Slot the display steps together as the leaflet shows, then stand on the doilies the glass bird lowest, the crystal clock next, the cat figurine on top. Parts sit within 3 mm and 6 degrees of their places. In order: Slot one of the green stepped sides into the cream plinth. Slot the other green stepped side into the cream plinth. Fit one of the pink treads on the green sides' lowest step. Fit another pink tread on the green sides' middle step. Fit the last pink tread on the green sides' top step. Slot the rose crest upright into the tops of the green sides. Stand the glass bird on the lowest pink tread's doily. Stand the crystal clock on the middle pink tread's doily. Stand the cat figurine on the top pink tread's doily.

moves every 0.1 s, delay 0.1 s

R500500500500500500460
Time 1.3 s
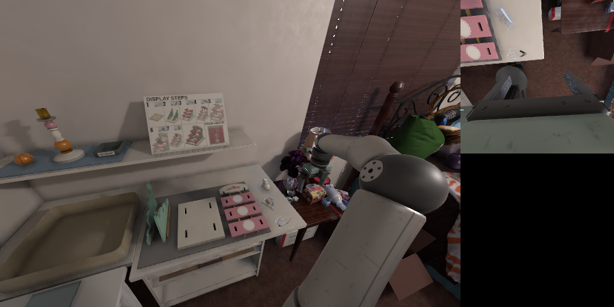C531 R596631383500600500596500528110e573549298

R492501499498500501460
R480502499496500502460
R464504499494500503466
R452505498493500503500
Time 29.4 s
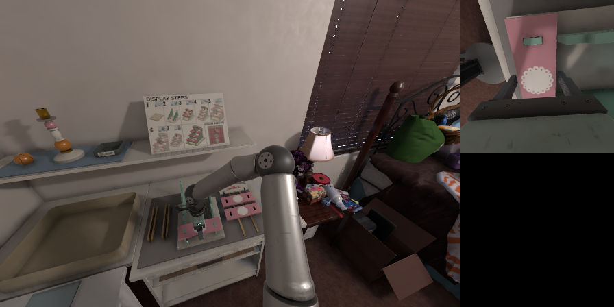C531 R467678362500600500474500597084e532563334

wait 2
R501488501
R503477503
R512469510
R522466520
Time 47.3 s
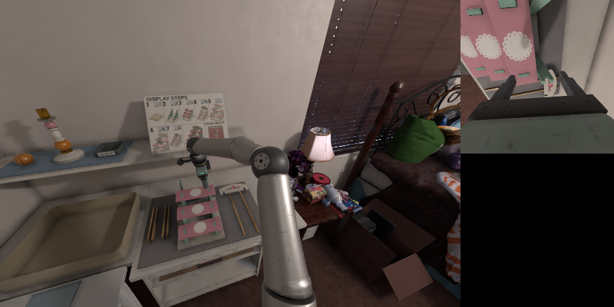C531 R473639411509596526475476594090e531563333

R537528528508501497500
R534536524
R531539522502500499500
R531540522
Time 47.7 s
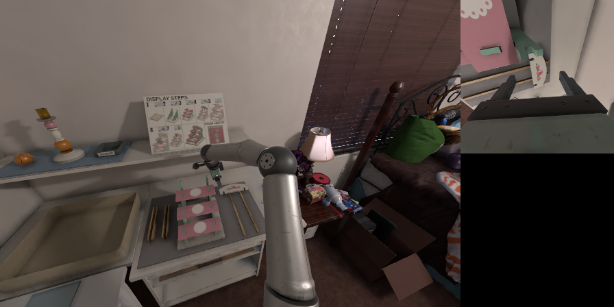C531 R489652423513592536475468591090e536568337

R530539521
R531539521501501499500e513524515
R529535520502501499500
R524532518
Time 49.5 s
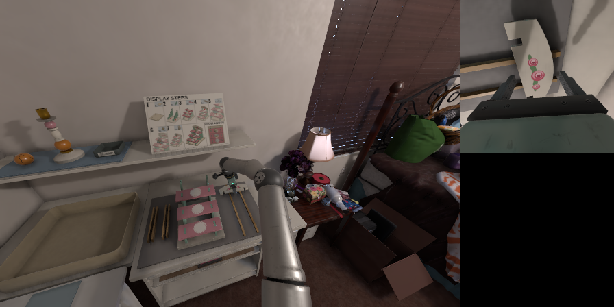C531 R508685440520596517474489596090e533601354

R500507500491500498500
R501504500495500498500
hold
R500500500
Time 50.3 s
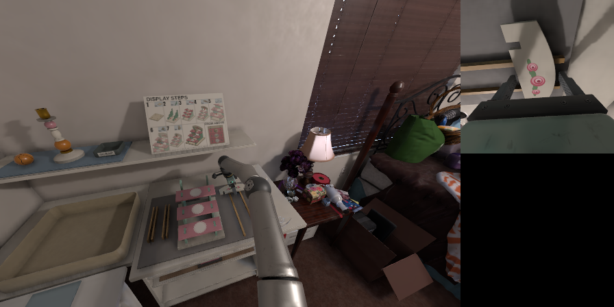C531 R508687440524597507474500596069e528608356

R499500500500500500490
R500500500500500500490
R500500500500500500490
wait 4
R500490495502500500500
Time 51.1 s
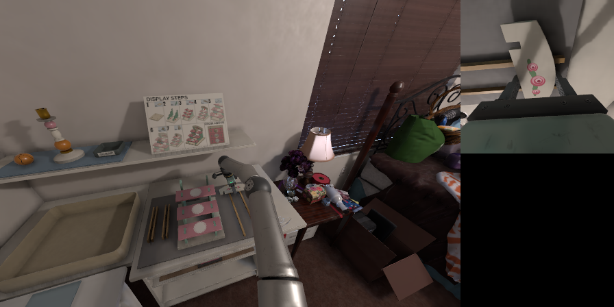C531 R508687440524597506474500596069e528608356

R500478490505499501500
R499464486512498501500e527446483
R496456484518498502500
R493449482521497503500
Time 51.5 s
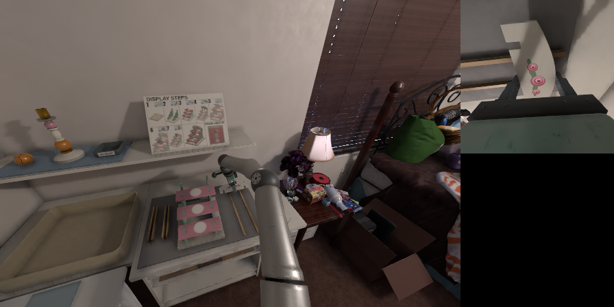C531 R507676436523595520472487595069e538586348

R493447480522497502500
R493447479522497502500
R492446479523496502500e497445451
R488447479524497503500e491452451
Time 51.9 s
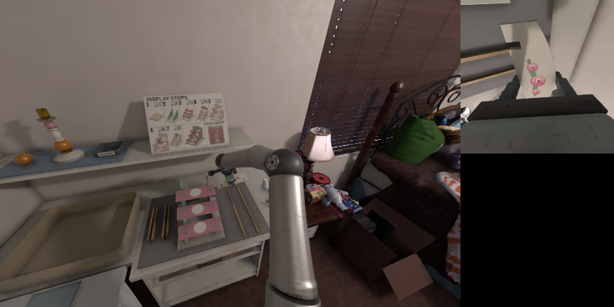C531 R504652428518583553468454583069e539558328

R480449479524497504500e484460452
R469455479523498505500e481471460
R460462480522499506500e482482473
R452471483522499507500e484492488
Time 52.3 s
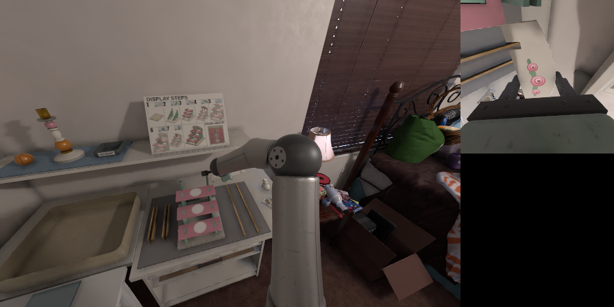C531 R494631418510560579469426560069e532544311

R447478485522499509500e484501502
R445489488524499512500e482512518
R445498490526499514500e478523533
R449505492526499515500e473533541
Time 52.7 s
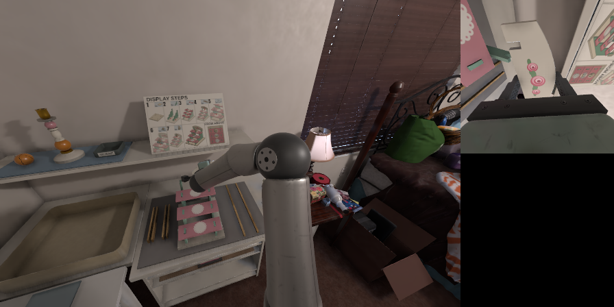C531 R471623412502529596481406529069e523549317

R456509494524499515500
R471514500516500511500
R486516505507500505500
R496510505
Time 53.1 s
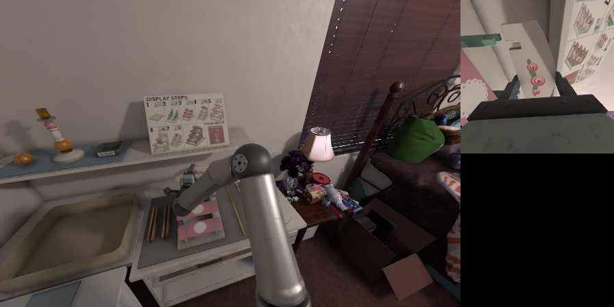C531 R454628410499501600499400501069e514563331

R500504502
R501501500500500500500
hold
hold
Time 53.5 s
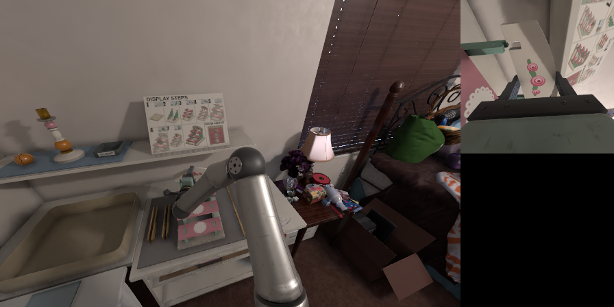C531 R454630411498500600500400500069e513564332

hold
hold
R500502501
R500504501499501500500
R500505501
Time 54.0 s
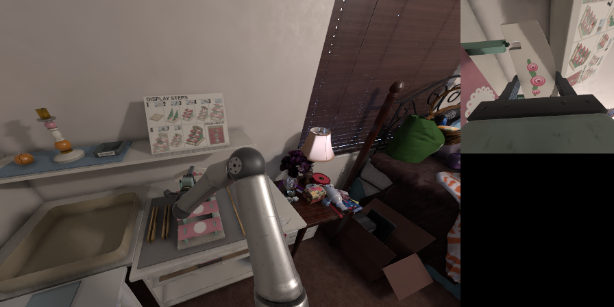C531 R454631411499501600500400501069e513564332

R500505500499500500500
R500505500
R500506500499500500500
R500507500
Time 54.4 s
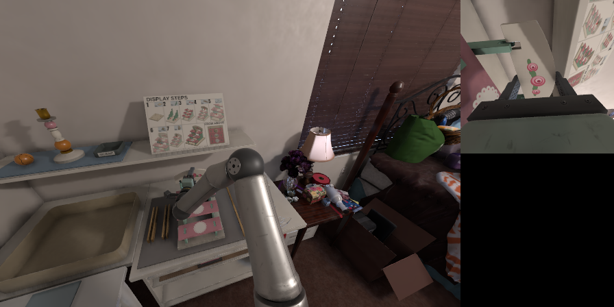C531 R454633411499502600499400502069e512565333

R500507500499500500500
R500507500
R500506500499500500500
R500506500
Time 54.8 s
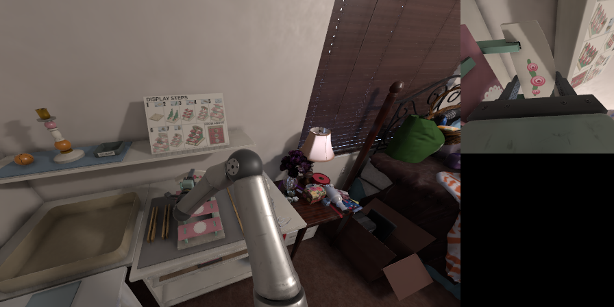C531 R454636411499503600499400503069e512567334

R500506500
R500507500
R500504500
hold
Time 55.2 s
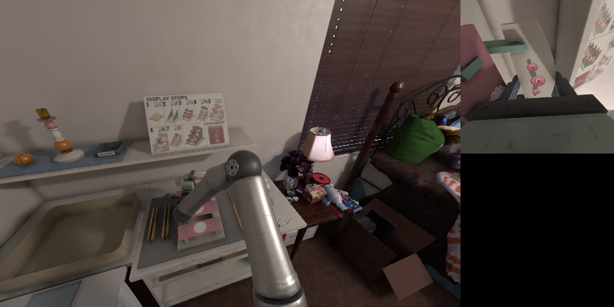C531 R454638411499503600500400503069e511568335

hold
hold
R500500500500500500510
R500500500500500500506
hold
